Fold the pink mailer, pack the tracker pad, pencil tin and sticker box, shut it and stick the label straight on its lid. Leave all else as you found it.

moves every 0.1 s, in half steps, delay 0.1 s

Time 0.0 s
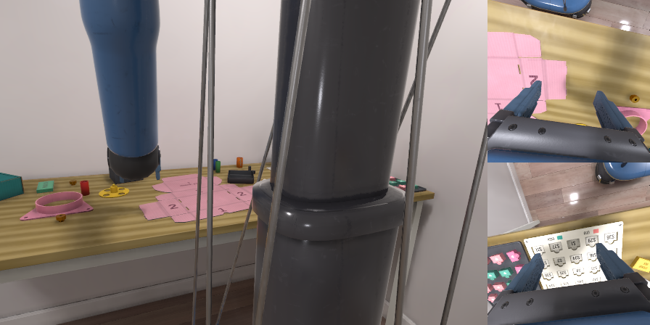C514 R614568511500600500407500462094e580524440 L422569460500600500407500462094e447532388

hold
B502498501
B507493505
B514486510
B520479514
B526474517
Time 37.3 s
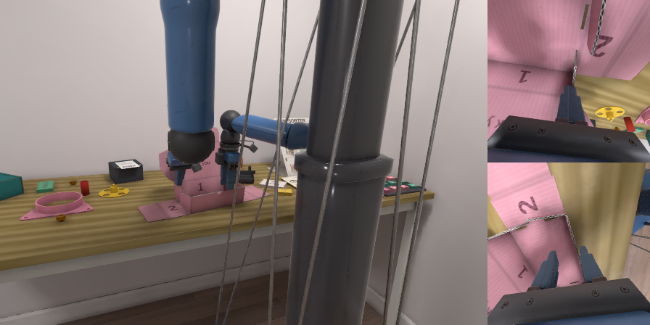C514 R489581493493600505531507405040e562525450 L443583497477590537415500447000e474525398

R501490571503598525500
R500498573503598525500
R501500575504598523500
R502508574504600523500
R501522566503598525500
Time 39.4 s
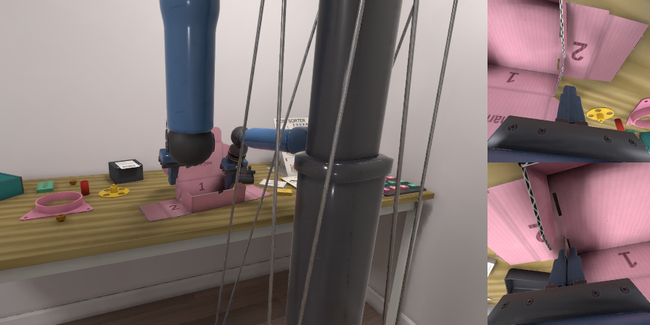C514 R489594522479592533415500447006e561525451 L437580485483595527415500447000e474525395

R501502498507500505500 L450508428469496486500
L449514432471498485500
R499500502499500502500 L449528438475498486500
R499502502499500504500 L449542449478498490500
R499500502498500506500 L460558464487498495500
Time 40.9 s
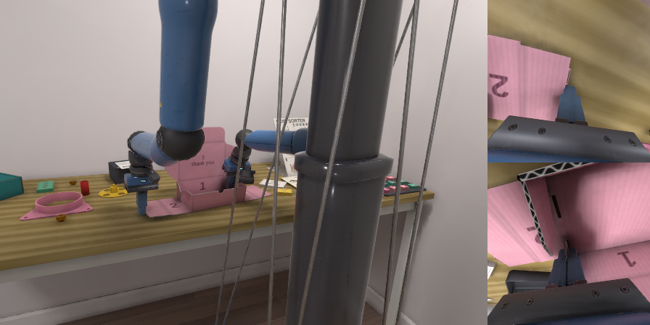C514 R489595522475590534415496448006e563525450 L421598465496600498417496445000e468524401

L508460507501500498500
R497500497503498499500 L514456509501500496500
R497500497503498497500 L519454512504500495500
L524456516504500495500
R499500497503500499500 L529458519
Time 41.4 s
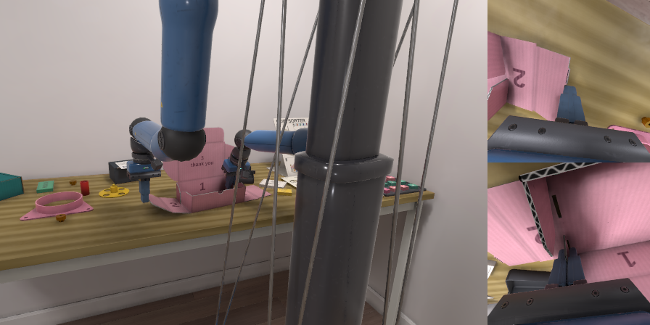C514 R489595522476590535415498447006e563525450 L424587467498600499416498445000e469525400

R498500499503500499500 L536458524501500496500
R498502499 L541458528
L546466532
L545476534505500498540
R498504499 L525494535528496483500
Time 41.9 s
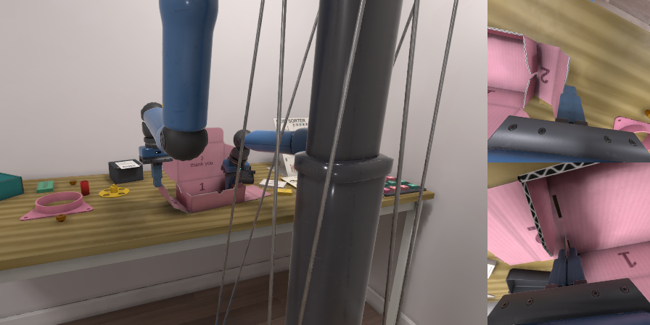C514 R489595522477590536415499448006e562525450 L435576474500600500416500445000e470524402

R498506499 L504508534549494465540
R499508497 L492514533560492459540
L490510533559492462540
L492506521536494477531
hold
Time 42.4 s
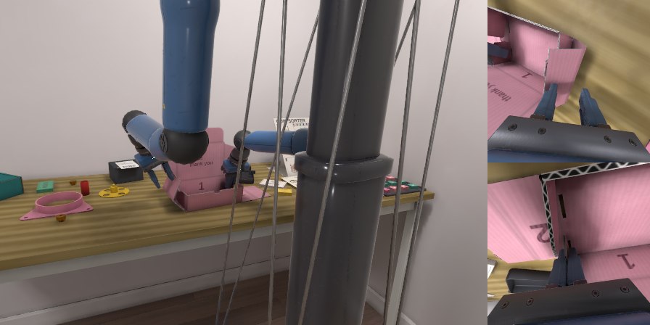C514 R489595521477590537415500448006e563525450 L435578482528586543427548452055e471525396

hold
L507500505503500499500
L523506517513498488500
L543510529521496478500
L549508534519496479500
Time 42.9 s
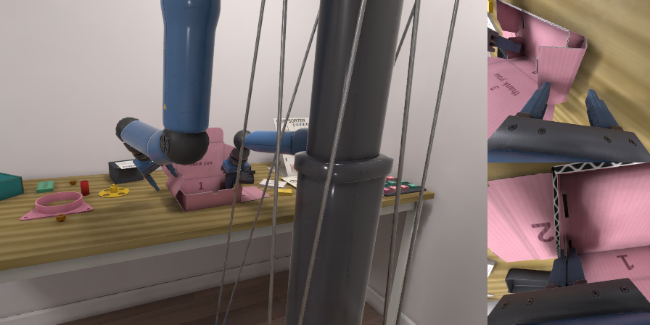C514 R489595522477590537415500448006e563525450 L439579485533579551432558455064e471525395

L549506534512498485500
L543508529504500495500
L532512523497500503497
L518518513490500515500
L510520508484500524493
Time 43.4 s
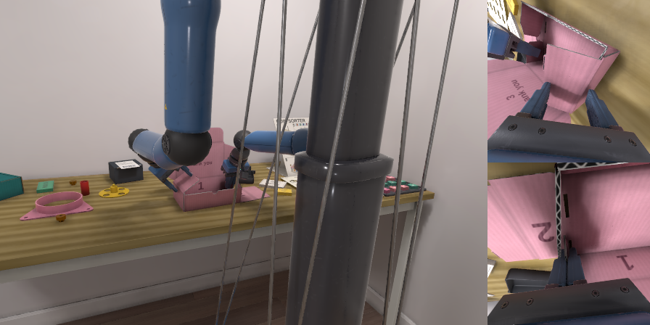C514 R489595522477590537415499448006e563525450 L449581492537575555436564457065e473525395

L506522507481500527500
L504524506482500525492
L503526503484500526500
L501524503488498527490
L500522500492496531500
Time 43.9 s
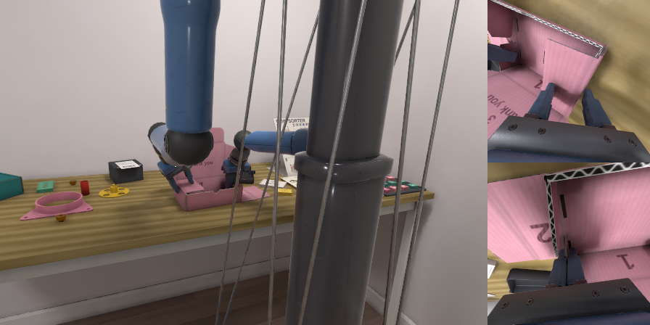C514 R489595522477590538414499449006e563525450 L450586492514590542422536449045e473525395

L500522500500494534487
L497520497507494539500
L499516497512496541490
L495510496516496542500
L495508496519498539497
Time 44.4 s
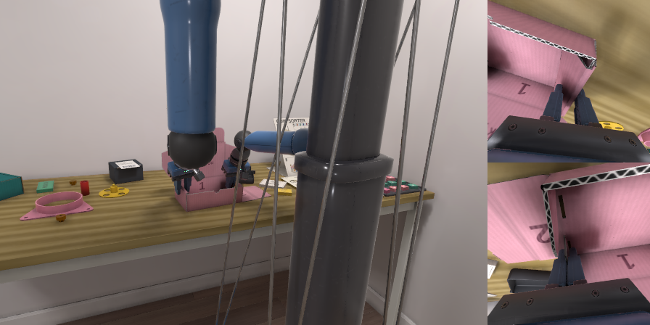C514 R489595522477590538414499449006e563525450 L448588491478587545417507445022e476525386

L494512493515500540500
L494514493507502537490
L493512495502500522490
L496514500499498508493
L496514500497498503493
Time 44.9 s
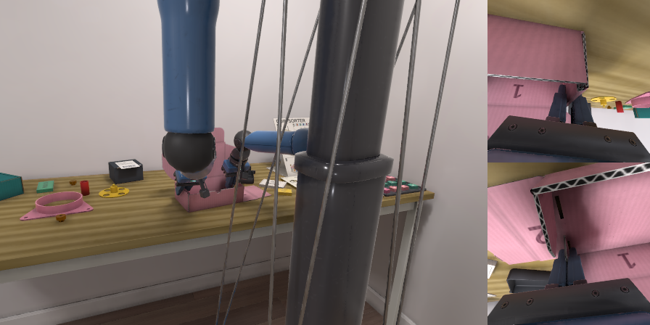C514 R489595522477590538414499449006e562525450 L447589489456572553416489446014e476525382

L496514500500498500493
L497510501507496488500
L497506501512496479500
L497506501509496486494
L496506500503498497494
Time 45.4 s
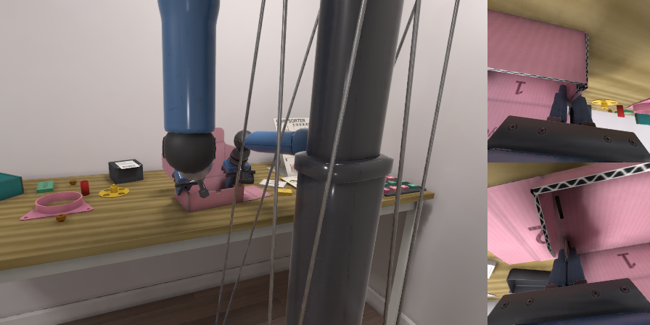C514 R489595522477590537414499448006e563525450 L447589489464573558416501446012e477525379

L497506501500498500494
hold
hold
hold
L496520500496498505508
L494534500495498509500
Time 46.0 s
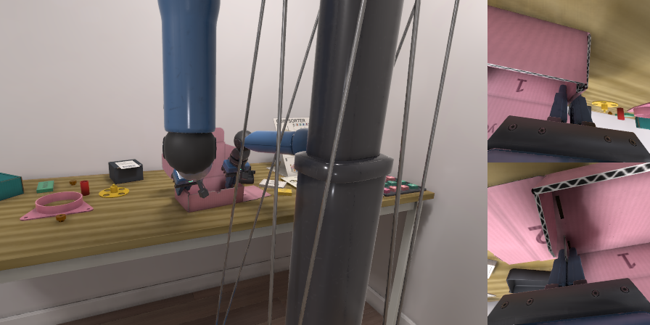C514 R489595522477590537414499448006e562525450 L447589489463573558416500446012e477525379

L494548500495498509500
L494560498493496506500
L493570497491496507500
R495504507498500499500 L495504507499500497500
L495494507501498496508
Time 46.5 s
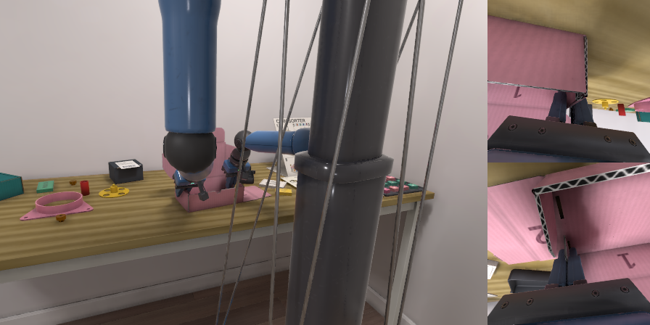C514 R489595522477590537414499449006e562525451 L448590489463573557415497448012e476525380

L491496512501496503497
hold
L501496498
L500496500500498500513
L497498501500498500500
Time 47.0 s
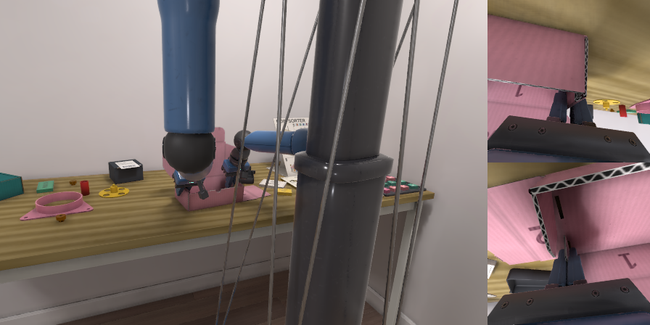C514 R489595523477590537414499449006e562525451 L447590490462572557415497447013e476525380

hold
hold
hold
R501506498500500500500
L496502505500500500500
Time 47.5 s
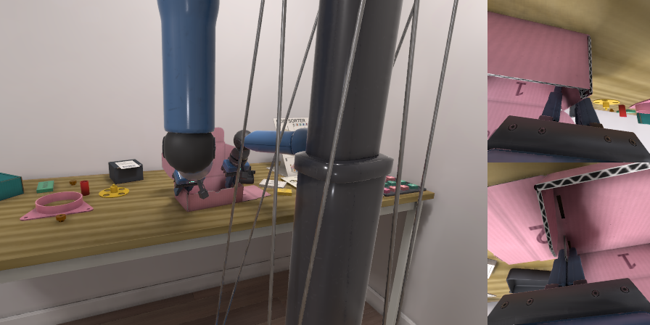C514 R489595523477590538414499449006e562525451 L447589491461572557415497447026e476525381

L489506517501504496500
L488508521498504499494
L489504511491502514500
L494500500488500519493
L496498499
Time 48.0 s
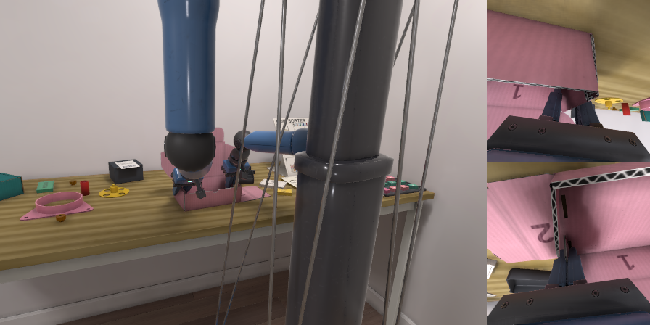C514 R489595522477590538414499449006e562525450 L445590493458572555415489449026e476525385

L498498499497500503500
hold
L501500503500500500490
L501500503500500500490
L499500504500498500492
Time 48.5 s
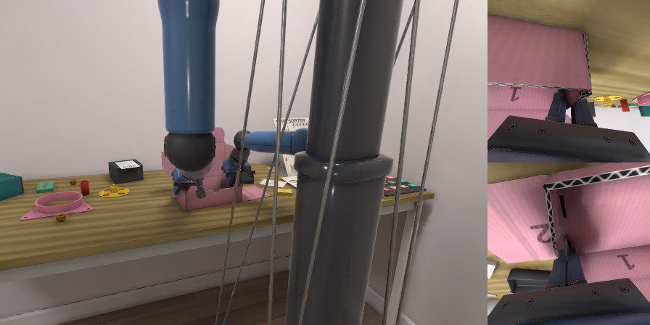C514 R489595523477590538414499450006e562525451 L445590493458572555414488450014e476525384

L499502504499496502493
L496502505499496504493
L496502505498494506493
L496500505500494500493
L498498506507494488500
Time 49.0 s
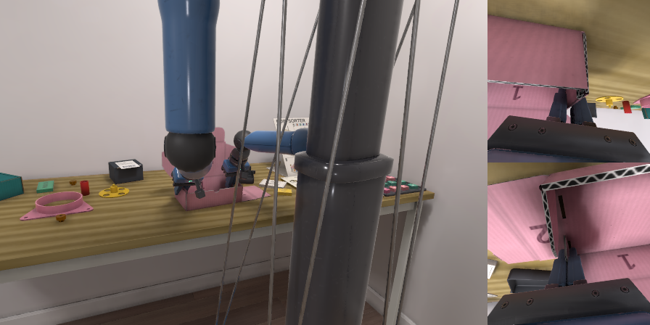C514 R489595523477590538414499450006e562525451 L445590493461573556413492451013e476525383

L498496506511494483500
hold
R501504496 L496494505
hold
hold
L496504505502494501508
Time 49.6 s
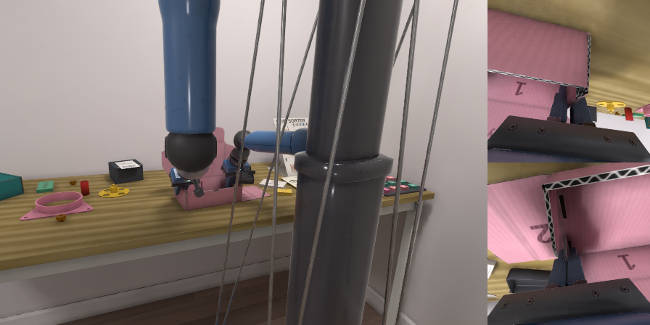C514 R489595523477590538414499449006e562525451 L445590493467574559413500451012e477525382

L496514505500494504500
L495520502500494506500
L496528500498494506500
L497538501496496505508
L496544499495496502508
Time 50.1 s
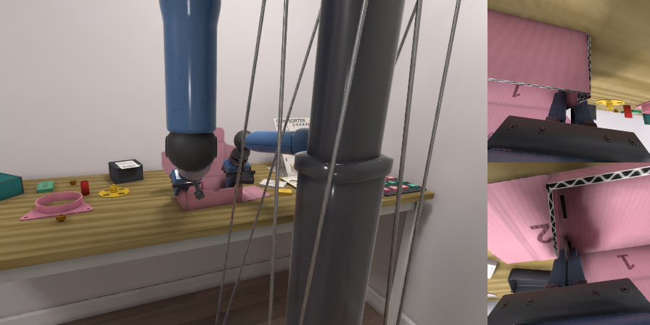C514 R489595523477590538414499450006e562525451 L445592493463572558413495450015e476525384

L496540499493496506508
L494536498491496512500
L493530497492494516508
L491528496492492521513
L493528497
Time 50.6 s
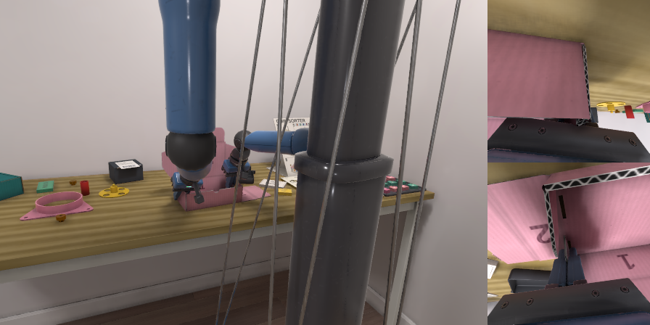C514 R489595523477590538414499450006e562525451 L444596493458574553413486452029e476525387

L496524500501492509497
L496516500506492500500
L497506501511494493500
L497500503515494489497
L497494503518494486500
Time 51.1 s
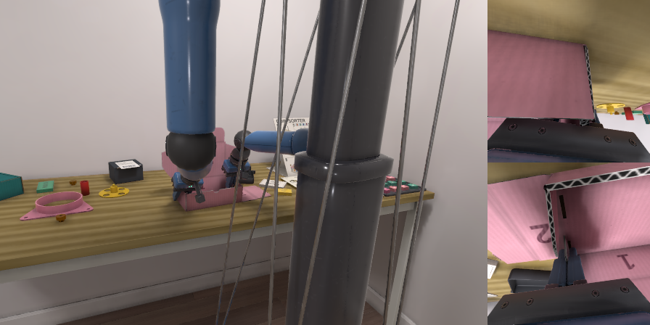C514 R489595523477590538414499449006e563525450 L445595493463575555413493450023e476525386

L497494503514496492497
hold
L498500499504500501497
hold
L499502502502498501497
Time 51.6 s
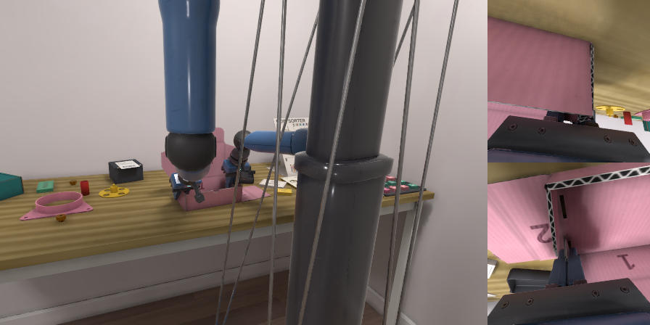C514 R489595522477590538414499449006e562525451 L445594493465573559414500449018e476525384

hold
L499502502
L499502502500500500492
L500498500501504498492
L497492501501504496493
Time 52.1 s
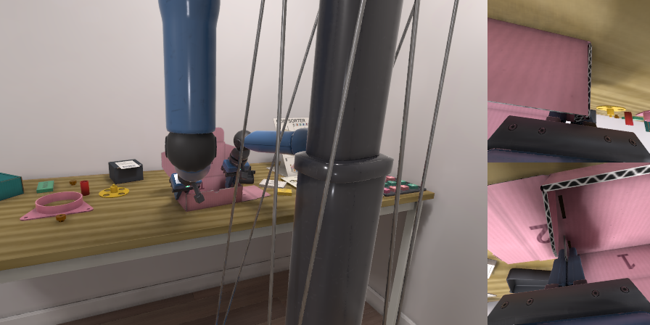C514 R489595523477590538414499449006e562525451 L445594493467573560413501451013e477525384

L497492501503502499494
L499494502503500499494
L500496500
hold
hold
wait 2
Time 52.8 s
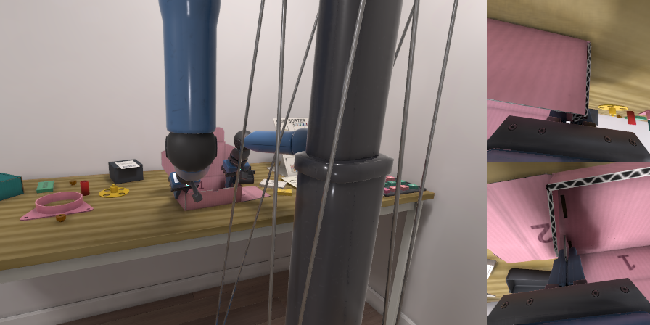C514 R489595522477590537414499449006e562525450 L444593493468573560412500452012e477525383

hold
L498504499500500500507
L496508499498500506500
L497514497497498507500
L495518496496498509500
L493522495493498512500
L493528495493498512507
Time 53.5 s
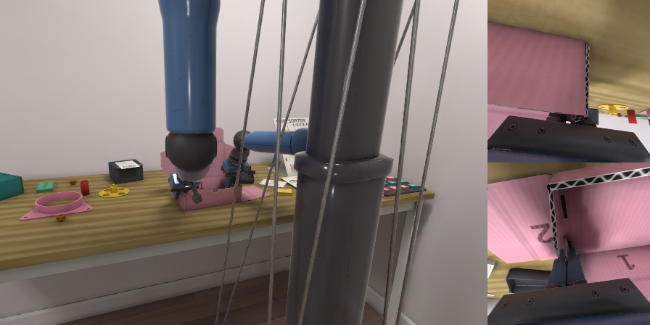C514 R489595522477590538414500449006e562525451 L444594493466573559412496453013e476525385

L491530495493496512500
L491532495491496512507
L491532495494496511500
L491530495495496509507
hold
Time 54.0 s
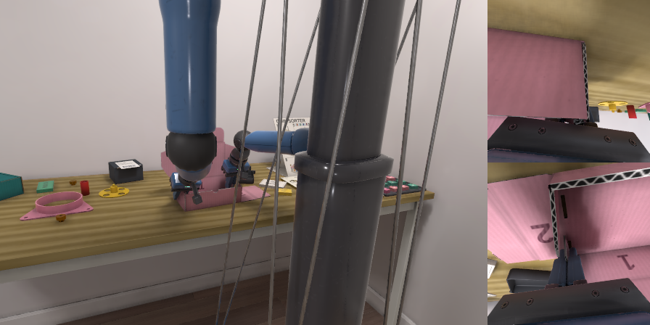C514 R489595522477590538414500449006e562525451 L444595493462573558412491454016e476525386

hold
hold
hold
L491530495495496509500
L489532494493496512510
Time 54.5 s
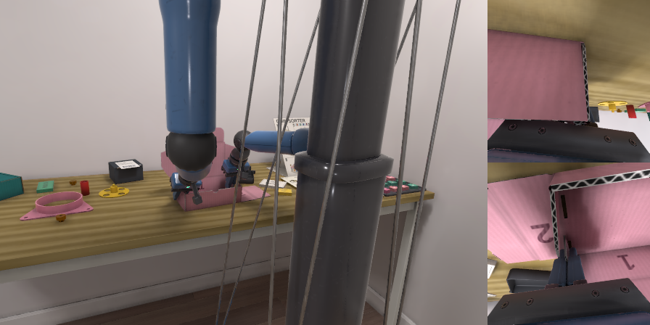C514 R489595522477590538414499449006e562525451 L444595493462573557412490454016e476525386

hold
hold
hold
hold
hold
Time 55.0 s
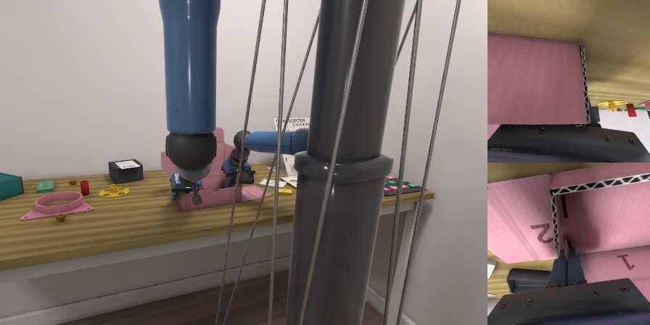C514 R489595522477590538414499449006e562525451 L444596493460574555412487454026e476525387

hold
hold
L494514498507496503500
L496504500510496495497
L499496502513496488500
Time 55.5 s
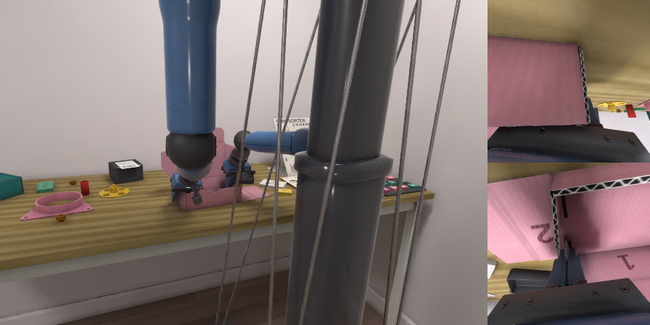C514 R489595522477590538414499449006e562525450 L444596493461574555412488454026e476525386

L502490505515500484500
L501492503511502489500
hold
hold
hold
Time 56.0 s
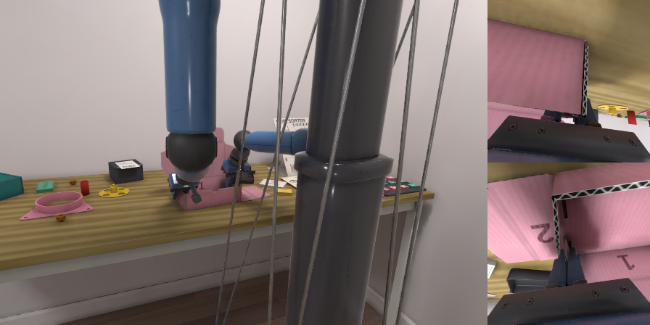C514 R489595522477590538414499449006e562525450 L444594493467573561412500453023e477525384

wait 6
R500504500500500500514 L499500502500500500477
hold
hold
hold
R501504503 L499502497
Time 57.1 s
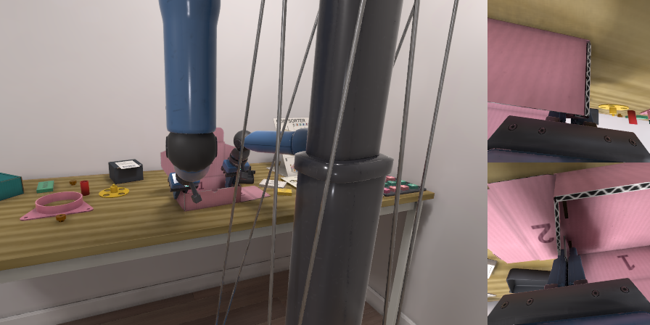C514 R489595522477590538414500449020e562525450 L444594494468573561412500453013e477525384

hold
R500498500500500500504
R500494500
R500482500
R501466498
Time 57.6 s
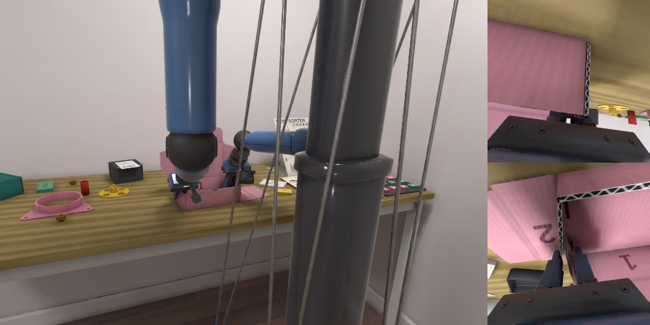C514 R489594523477590538414500449024e563525450 L444594493468573561412500453013e477525384

R509450499
R523438502
R547446507493502495476
R574470513482504487500
R589492519473504481500
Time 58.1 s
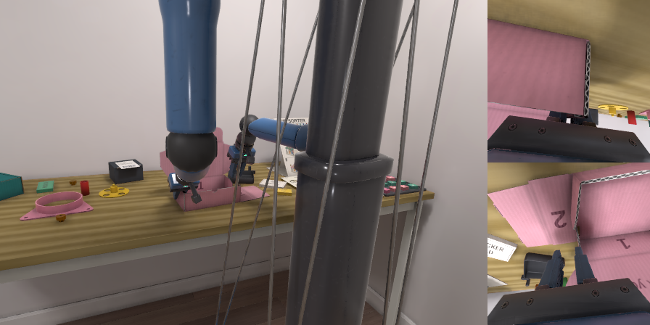C514 R499581524482593532413500450024e566525448 L444594493467573561412500453013e477525384

R593504520470504478500
R590518521469504475500
R585536524469506475500 L497502501501500496500
R573552523475504480500 L497500501502500494500
R556564521485502488500 L498500499502500494500
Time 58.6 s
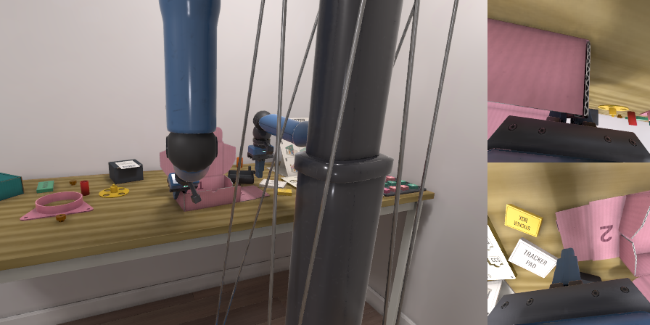C514 R523588529501600505412504453000e562525457 L444594493469573561412502453013e477525383

R537564516492502493500
R514554508
R499536497
R488516491
R484502492
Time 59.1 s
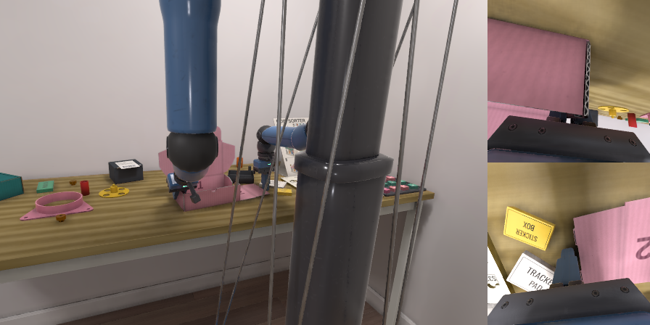C514 R526600531504600502412505453000e560524460 L443594493470573562412503453013e477525383

R487500495
R493494497
R494482498
R495472496
R493464495499500502500
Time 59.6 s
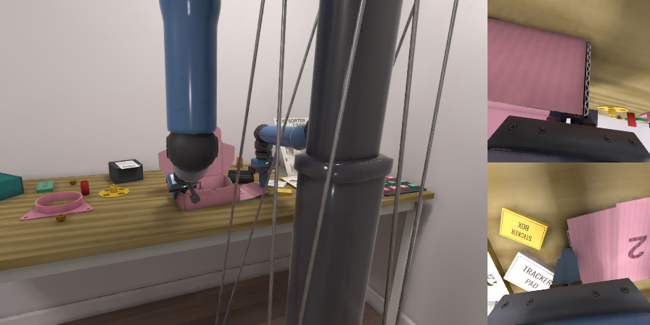C514 R524597530505600502412505453000e560524460 L443594493469572562412503453013e477525383

R488458493499500504500 L504502501498500499500
R482454491496500505500 L504500501497500501500
R477456487 L504500501497500501500
R471458485498500506500 L504502501497500503500
R465460480
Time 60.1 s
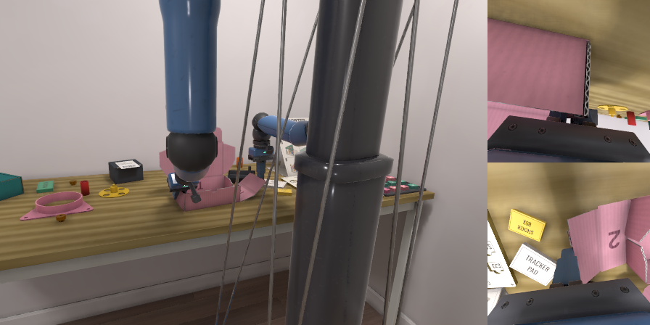C514 R519585527501600501412501453000e560524459 L444594493467573560412500453013e477525384

R458460476 L502500501
R452462473
R450470473
R454486485497502518540
R464502506495506547500
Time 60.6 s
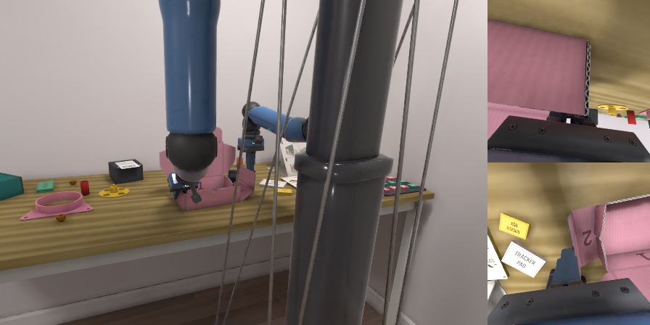C514 R507576521496600500412496454000e558524458 L443594493467573560412500452013e477525384

R471512519494508568540
R474512522493508574540
R482506519495506558540 L504502501500504500500
R489502511498504527536 L502502501
R495500502
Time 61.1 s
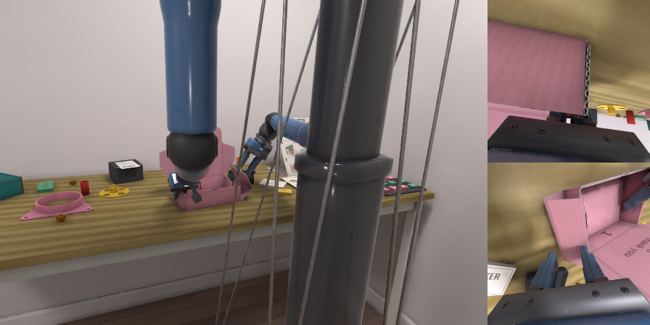C514 R502579526447585497423450460056e564525454 L444594493467573560412500452013e477525384

hold
R500500500500500500500
R500502500
R486504492496502509500
R463508480493504525500
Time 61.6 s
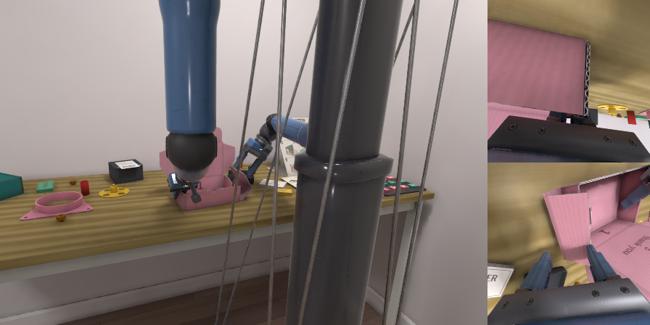C514 R500579525444583496425447461064e564525454 L444594493467573561412500453013e477525384

R449510472491504529500
R445506471492502522500
R452506475
R462514477
R469528480503498493500
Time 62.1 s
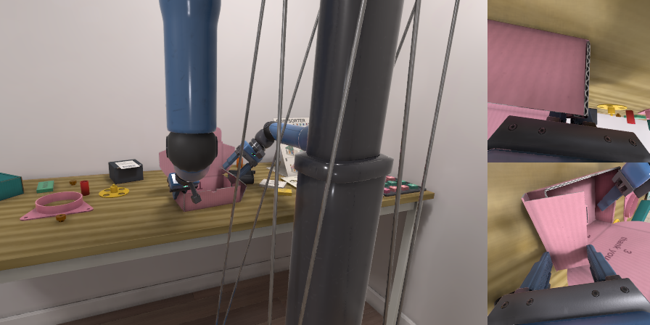C514 R488578519432573494433435465062e564525453 L443594493467573560412499452013e477525384

R480542486508498478500
R488552491511500470496
R492558493511500470500
R494562493512500473489
R496566494514500475500
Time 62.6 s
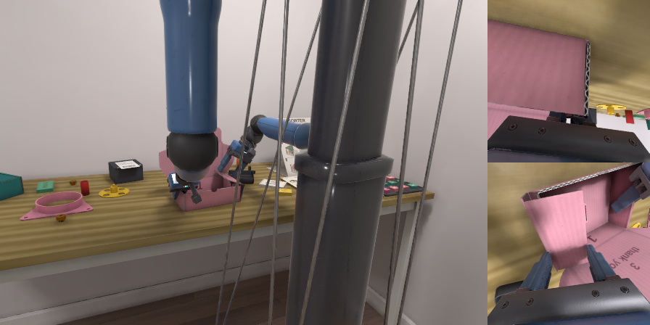C514 R486580518452588506419459458050e562525453 L443594493466573560412499452013e477525384

R500566496517502477491
R501566496524502481500
R505566498531504486489
R507568498537504488500
R497506507498500499500 L497506507498500499500
